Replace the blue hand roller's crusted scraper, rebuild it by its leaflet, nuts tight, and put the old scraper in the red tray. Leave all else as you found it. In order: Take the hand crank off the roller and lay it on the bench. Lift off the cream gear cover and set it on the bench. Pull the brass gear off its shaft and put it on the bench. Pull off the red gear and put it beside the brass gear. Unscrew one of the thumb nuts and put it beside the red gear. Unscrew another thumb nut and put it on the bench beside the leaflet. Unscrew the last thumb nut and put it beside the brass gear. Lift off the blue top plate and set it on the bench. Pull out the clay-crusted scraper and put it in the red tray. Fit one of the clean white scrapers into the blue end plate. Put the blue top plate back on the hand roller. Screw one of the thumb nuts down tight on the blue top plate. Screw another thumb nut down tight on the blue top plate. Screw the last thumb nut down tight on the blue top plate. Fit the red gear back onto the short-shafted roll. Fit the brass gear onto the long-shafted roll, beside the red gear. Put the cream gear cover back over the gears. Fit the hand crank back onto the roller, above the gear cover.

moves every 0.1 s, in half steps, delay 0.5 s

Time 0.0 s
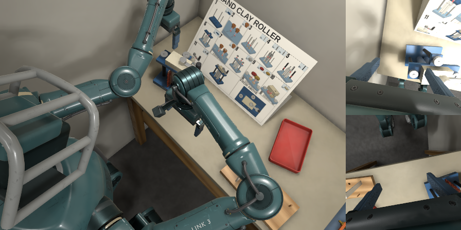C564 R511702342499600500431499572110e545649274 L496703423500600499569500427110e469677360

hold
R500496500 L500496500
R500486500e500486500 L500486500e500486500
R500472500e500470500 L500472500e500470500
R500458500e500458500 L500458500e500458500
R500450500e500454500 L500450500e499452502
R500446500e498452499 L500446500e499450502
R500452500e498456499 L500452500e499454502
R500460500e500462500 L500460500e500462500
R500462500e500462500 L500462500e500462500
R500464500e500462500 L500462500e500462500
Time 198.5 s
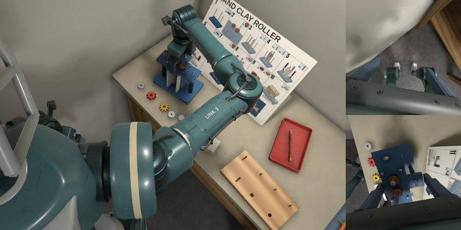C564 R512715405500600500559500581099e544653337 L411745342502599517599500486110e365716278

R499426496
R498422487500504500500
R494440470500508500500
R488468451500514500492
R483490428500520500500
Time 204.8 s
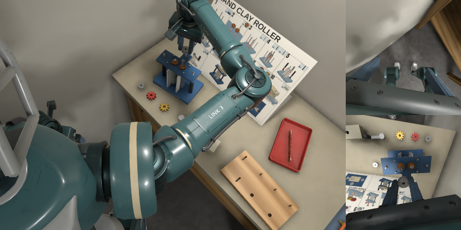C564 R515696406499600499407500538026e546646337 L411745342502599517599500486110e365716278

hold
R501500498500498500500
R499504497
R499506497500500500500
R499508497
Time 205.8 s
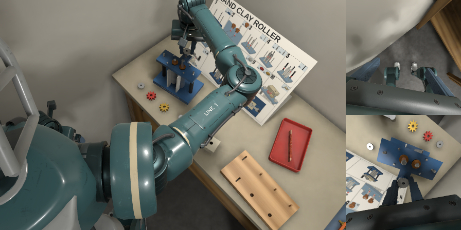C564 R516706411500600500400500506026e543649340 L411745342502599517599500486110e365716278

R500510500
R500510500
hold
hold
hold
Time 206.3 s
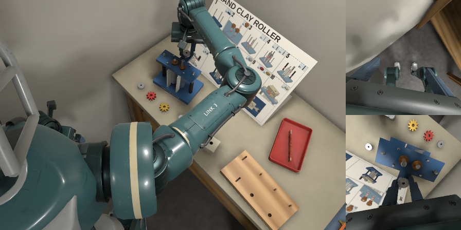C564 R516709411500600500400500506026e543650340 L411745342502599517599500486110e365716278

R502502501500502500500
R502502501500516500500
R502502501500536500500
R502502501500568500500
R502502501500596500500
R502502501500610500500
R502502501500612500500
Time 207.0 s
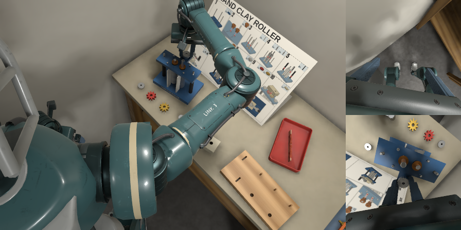C564 R516710411500600500400500507026e543650340 L411745341502599517599500486110e365716278

R502502501500614500500e499498502
R503502499500614500500
R503502499500614500500
R503502499501614498500
R503502499501614498500
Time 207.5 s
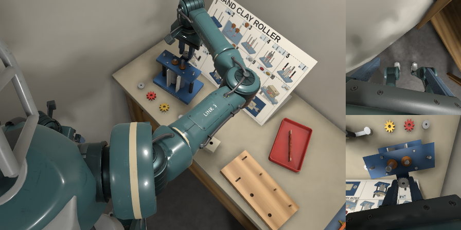C564 R516710411500600500424500565026e543651340 L411745341502599517599500486110e365716278

R503502499500614500500
R503502499500614500500
R503502499500614500500
R503502499500614500500
R503502497500616500500
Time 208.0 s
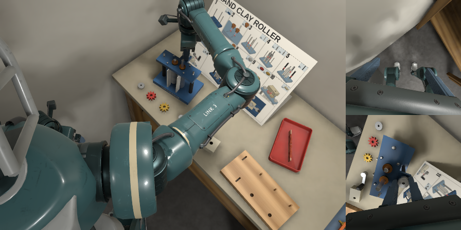C564 R516710411500600500515500599026e543651340 L411745342502599517599500486110e365716278

R501502496500614500500
R501502496498614499500
R501502498498614499500
R501502498500614500500
R501502498500614500500e499500502
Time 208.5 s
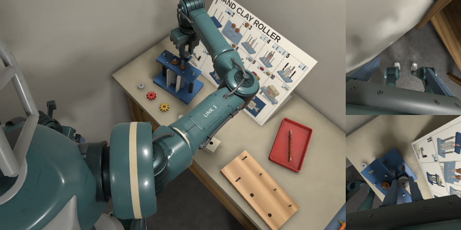C564 R516710411500600500592500540026e542653340 L411745342502599517599500486110e365716278

R501502498500612500500
R501502498500612500500
R501502498500612500500
R501502498500614500500
R500502500500614500500
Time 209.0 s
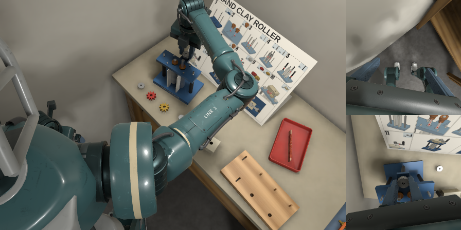C564 R516710411500600501575500434026e542654339 L411745342502599517599500486110e365716278

R500500500500612500500
R500500500502606501500
R500500500502568501500
R500500500500526500500
R500500500500504500500
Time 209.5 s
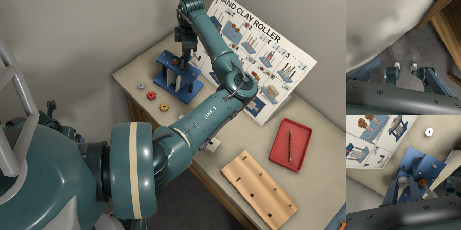C564 R516710411500600500494500400026e542655339 L411745342502599517599500486110e365716278

hold
R500502500500496500514
R500502500500478500508
R500500500500454500500
R500498500500426500500
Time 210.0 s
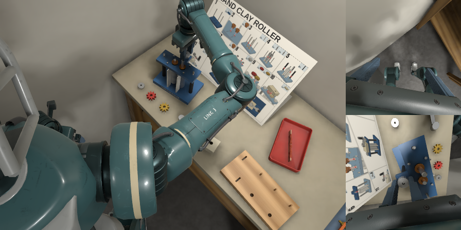C564 R516710410500600500430500428026e542656339 L411745342502599517599500486110e365716278

R500500500500404500500
R500500500500392500500
R500500500500390500500
R500500500500390500500
R500500500498390499500
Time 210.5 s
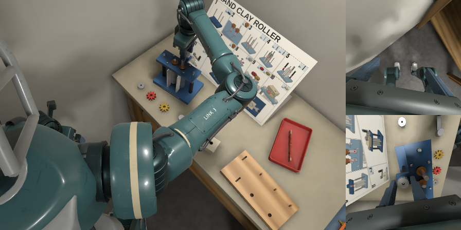C564 R516710410500600500456500410034e542656339 L411745342502599517599500486110e365716278

R500500500498390499500
R500500500500388500500
R500500500500390500500
R500500500500390500500
R500500500500390500500
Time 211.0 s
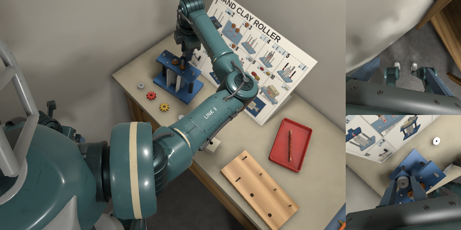C564 R516710410500600500541500409034e542655339 L411745342502599517599500486110e365716278

R500500500500390500500
R500500500500390500500
R500500500500390500500
R500500500498390499500
R500500500498390499500e502486501
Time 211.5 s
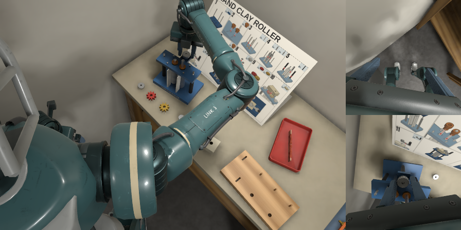C564 R516710410500600500600500495034e542654339 L411745342502599517599500486110e365716278

R500500500499390502500
R500500500499390502500
R500500500500390500500
R499500502500390500500
R500500500500390500500
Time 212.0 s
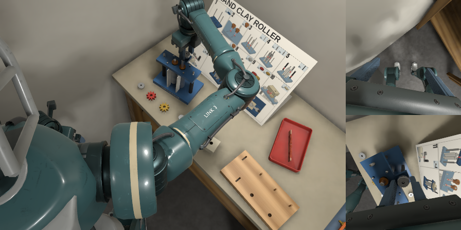C564 R516710410500600500567500574034e543653339 L411745342502599517599500486110e365716278

R500500500500390500500
R500500500500390500500
R500500500500390500500
R500500500498390499500
R500500500498394499500
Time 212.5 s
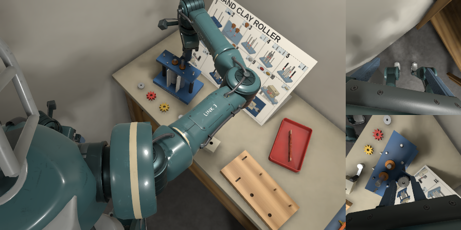C564 R516710411500600500474500597034e543651340 L411745342502599517599500486110e365716278

R500500500500418500500
R500500500500450500490
R500500500500490500500
R500500500500526500500
R502502501500568500500
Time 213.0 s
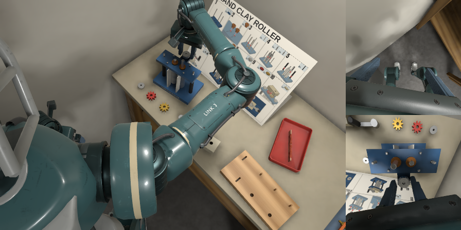C564 R516710411500600500405500532034e543650340 L411745342502599517599500486110e365716278

R501502498500598500496
R501502498500612500500
R503502499500616500500
R503500499500616500500
R503500499500614500500
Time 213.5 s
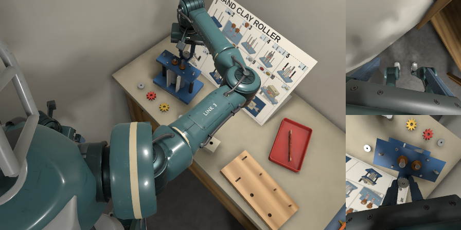C564 R516710411500600500403500524026e543650340 L411745342502599517599500486110e365716278

R503500499501614498500
R503500499501614498500
R503500499500616500500
R503500499500616500500e500500500
R503500499500614500500
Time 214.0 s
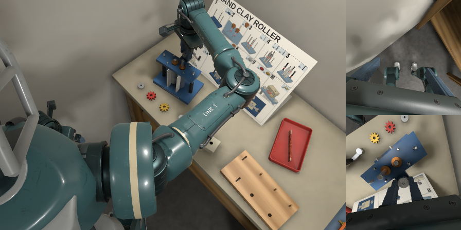C564 R516710411499600500470500595026e543652340 L411745342502599517599500486110e365716278

R503500499500614500500
R503500499500614500500
R503500499500616500500
R501500498500616500500
R501500498500614500500
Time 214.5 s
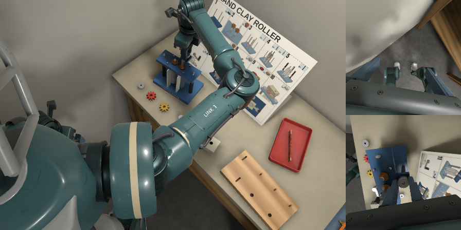C564 R516710411499600500567500575026e543652340 L411745342502599517599500486110e365716278

R501500498500614500500
R501500498500614500500
R501500498500616500500
R501500498500614500500e499500502
R501500498500614500500
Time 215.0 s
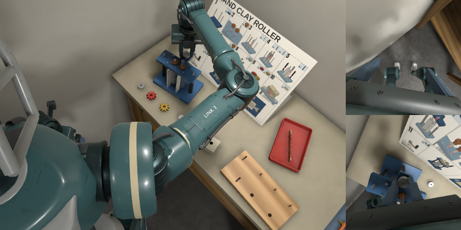C564 R516710411500600500600501491026e542653339 L411745342502599517599500486110e365716278

R501500498500614500500
R501500498500616500500
R500500500500616500500
R500500500500616500500
R500500500500608500500
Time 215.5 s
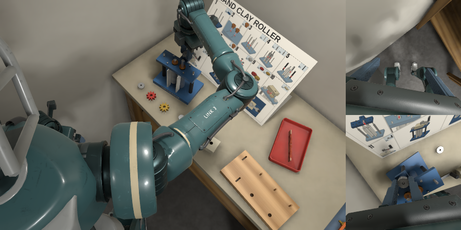C564 R516710411500600500544500410026e542655339 L411745342502599517599500486110e365716278

R500500500500568500500
R500500500500526500500
hold
hold
R500500500500478500514
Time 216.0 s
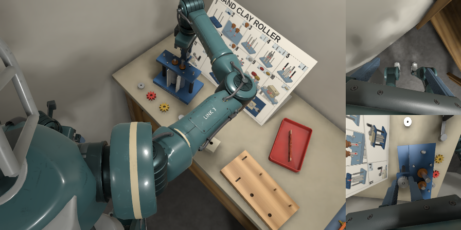C564 R516710411500600500438500422026e542656339 L411745342502599517599500486110e365716278

R500500500500452500508
R500500500500424500500
R500500500500402500500
R500500500500392500500
R500500500500390500500
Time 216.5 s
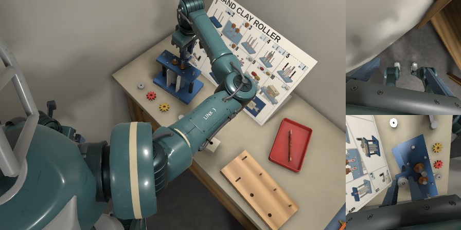C564 R516710411500600500433500426028e541656339 L411745342502599517599500486110e365716278

R500500500500390500500
R500500500500388500500
R500500500500390500500
R502500501500390500500
R502500501500390500500
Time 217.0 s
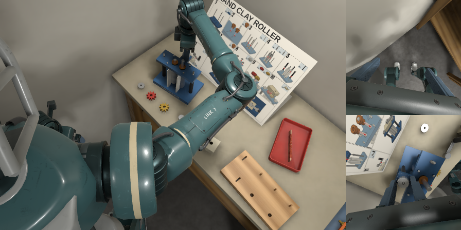C564 R516710411500600500511500401034e542655339 L411745342502599517599500486110e365716278

R500500500500390500500
R498500499500388500500
R500500500500388500500
R500500500500390500500
R500500500500390500500e501490503
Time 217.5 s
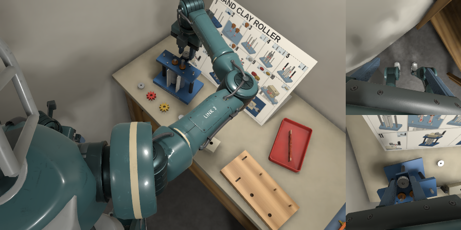C564 R516710411500600500589500455034e542654339 L411745342502599517599500486110e365716278

R500500500498390499500
R500500500500390500500
R498500499500390500500
R500500500500390500500
R500500500500390500500
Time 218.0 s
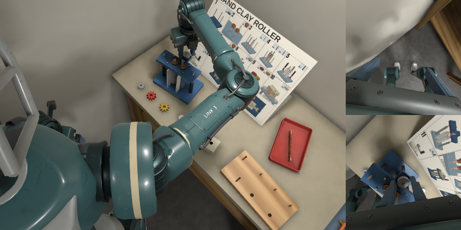C564 R516710411500600500586500551034e543653340 L411745342502599517599500486110e365716278

R500500500500390500500
R501500498498388499500
R500500500498390499500
R500500500500390500500
R500500500500390500500
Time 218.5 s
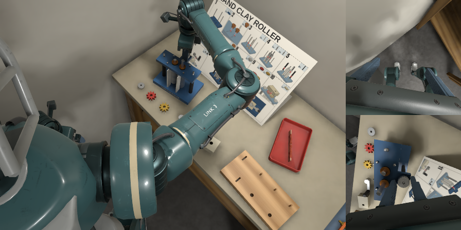C564 R516710411500600500505500600034e543652340 L411745342502599517599500486110e365716278

R500500500500390500500
R500500500500394500500
R500500500500418500500
R500500500498450499489
R500500500498490499500
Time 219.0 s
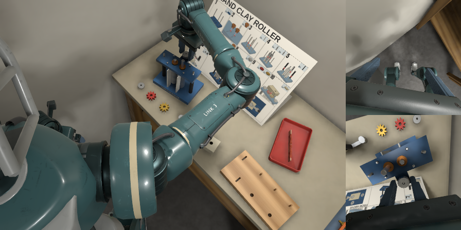C564 R516710410500600500425500566034e543651340 L411745342502599517599500486110e365716278

R500500500500526500500
R502500501500568500500
R502500501500598500500
R502500501500612500500
R502500501500616500500e503494497
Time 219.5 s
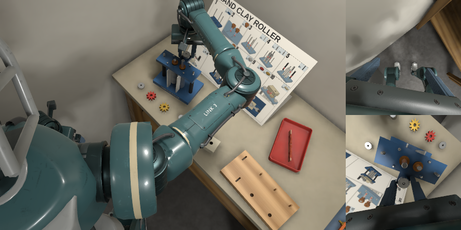C564 R516710410500600500400500502029e543650340 L411745342502599517599500486110e365716278

R502500501501616498500
R503500499501616498500
R503500499501616498500
R503500499500614500500
R503500499500614500500
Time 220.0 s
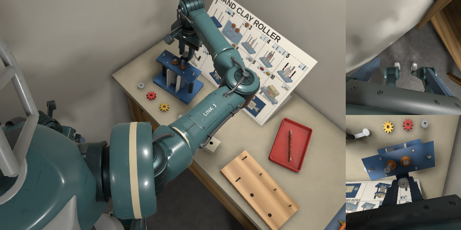C564 R516710411500600499427500568026e542651340 L411745342502599517599500486110e365716278

R503500499501614498500
R503500499501616498500
R503500499501616498500
R503500499500616500500
R503500499500614500500
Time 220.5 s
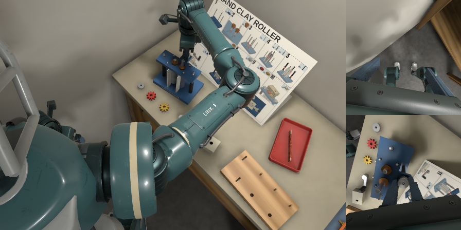C564 R516710411499600500531501595026e543651340 L411745342502599517599500486110e365716278

R501500498500614500500
R501500498500616500500
R501500498500616500500
R501500498500614500500
R501500498500614500500
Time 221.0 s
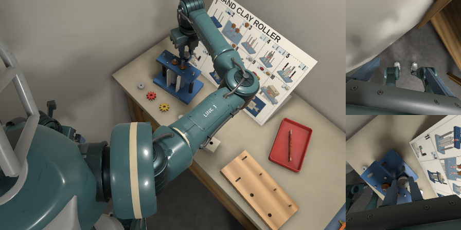C564 R516710411499600500598501522026e542653340 L411745342502599517599500486110e365716278

R501500498500614500500
R501500498500614500500
R501500498500614500500
R501500498500616500500
R500500500500616500500
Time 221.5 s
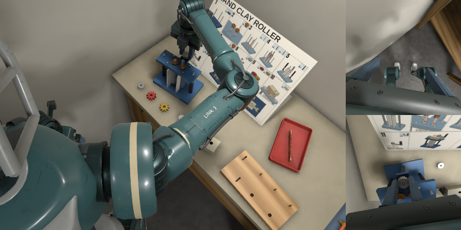C564 R516710411500600500576500435026e542654339 L411745342502599517599500486110e365716278

R500500500500614500500
R500498500500606500500
R500498500500570500500
hold
hold
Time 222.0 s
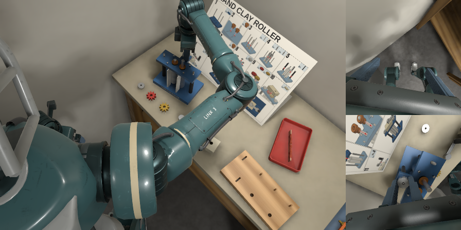C564 R516711411500600500472500404026e542656339 L411745342502599517599500486110e365716278

hold
hold
hold
hold
hold
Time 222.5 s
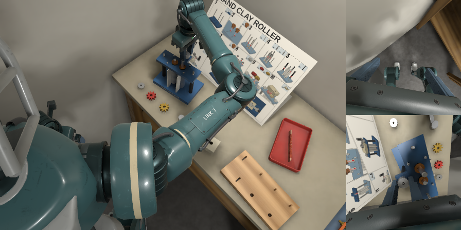C564 R516711410500600500429500430026e542657339 L411745342502599517599500486110e365716278

R500496500500478500514
R500496500500452500508
R500498500500424500500
R500502500500404500500
R500502500500392500500e502490501
R500502500500390500500
R500500500500390500500
R501500498498390499500
R500500500500390500500
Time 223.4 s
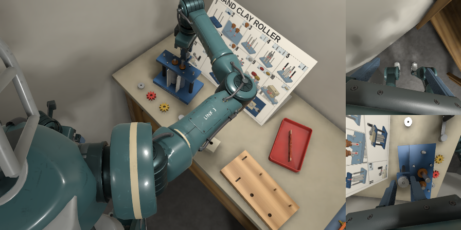C564 R516710411500600500462500407034e542656339 L411745342502599517599500486110e365716278

R500500500500390500500
R500500500500390500500
R500500500500388500500
R500500500500388500500
R500500500500390500500
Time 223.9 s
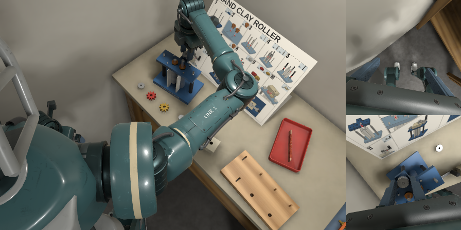C564 R516710411500600500565500424034e542654340 L411745342502599517599500486110e365716278

R500500500500390500500
R500500500500390500500
R500500500500390500500
R500500500500390500500
R500500500498390499500
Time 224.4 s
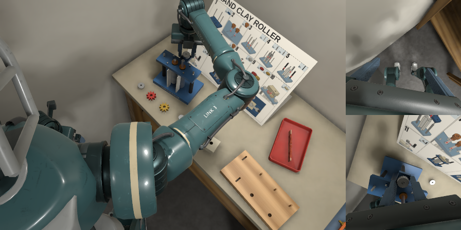C564 R516710411500600500600500503034e542653339 L411745342502599517599500486110e365716278

R500500500498390499500
R500500500500390500500
R500500500500390500500
R500500500500390500500
R498500499500388500500
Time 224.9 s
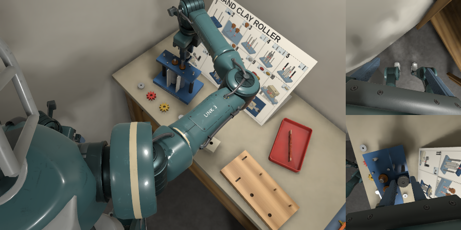C564 R517710411500600500543500590034e543652340 L411745342502599517599500486110e365716278

R500500500500388500500
R500500500498390499500
R500500500498390499500
R500500500500394500500
R500500500500418500500e502490501
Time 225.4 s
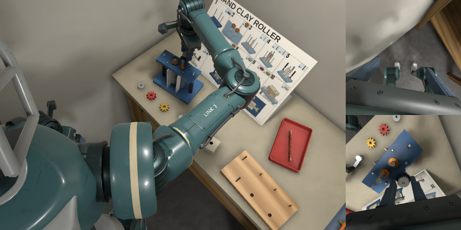C564 R516710411500600500448500585034e543651340 L411745342502599517599500486110e365716278

R500500500500450500489
R500500500500490500500
R500500500500528500500
R502500501500568500500
R502500501500598500500
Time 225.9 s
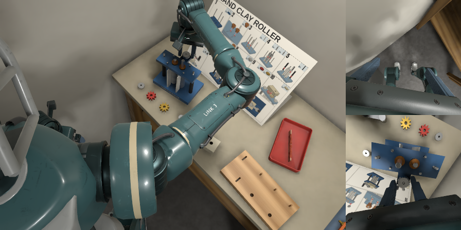C564 R516710411500600500401500515034e543651340 L411745342502599517599500486110e365716278

R502500501500612500500
R502500501500616500500
R502500501500616500500
R502500501500614500500
R503500499500614500500
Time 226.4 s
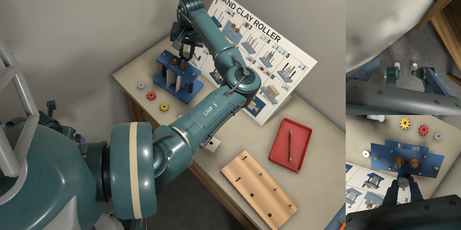C564 R516710411500600500410500543026e543650340 L411745342502599517599500486110e365716278

R503500499500614500500
R503500499501616498500
R503500499501616498500
R503500499501614498500
R503500499500614500500
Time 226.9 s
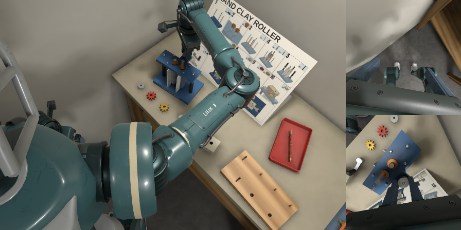C564 R516710411500600500480500598026e542651340 L411745342502599517599500486110e365716278

R503500499500614500500
R503500499500616500500
R503500499501616498500
R503500499501614498500e499500502
R501500498500614500500
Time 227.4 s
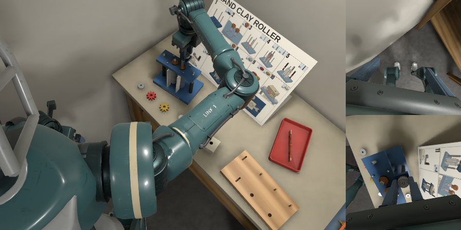C564 R516710411500600500581501559026e542653340 L411745342502599517599500486110e365716278

R501500498500614500500
R501500498500616500500
R501500498500616500500
R501500498500614500500
R500500500500614500500
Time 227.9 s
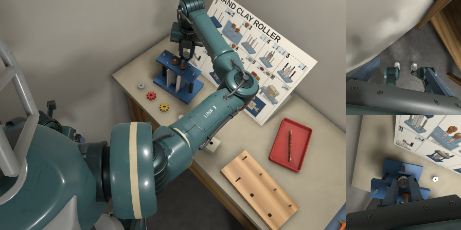C564 R516710411500600500596500471026e542654340 L411745342502599517599500486110e365716278

R500500500500614500500
R500500500500616500500
R500500500500616500500e500498500
R500500500500608500500
R500500500500568500500
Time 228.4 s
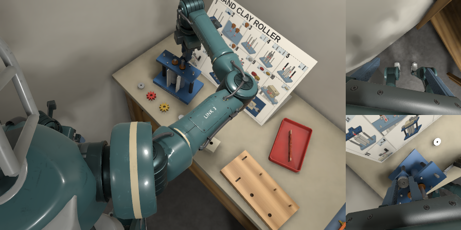C564 R516710411500600500524500403026e542655339 L411745342502599517599500486110e365716278

R502500501500526500500
hold
hold
R500500500500478500515
R500500500500452500508
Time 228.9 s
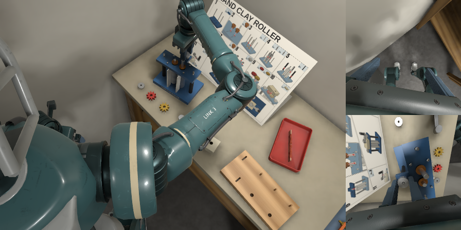C564 R516711411500600500430500428026e542656339 L411745342502599517599500486110e365716278

R500500500500424500500
R500498500500404500500
R500498500500392500500
R500500500500390500500
R500500500500390500500
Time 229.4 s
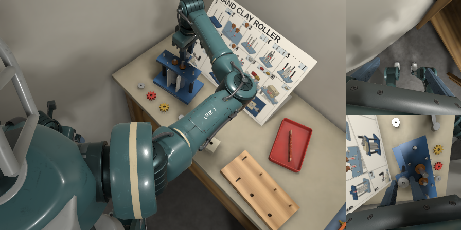C564 R516711411500600500441500420034e542656339 L411745342502599517599500486110e365716278

R500500500500392500500
R500500500500392500500
R500502500500390500500
R500500500500390500500
R500500500500390500500
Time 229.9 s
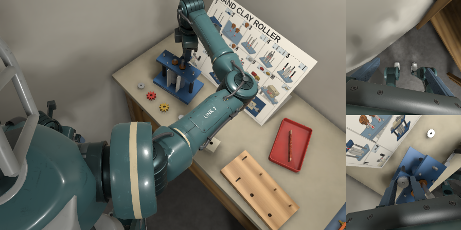C564 R516710410500600500520500402034e542655339 L411745342502599517599500486110e365716278

R500500500500392500500
R500500500500392500500
R500500500500392500500
R500500500500390500500
R500500500498390499500
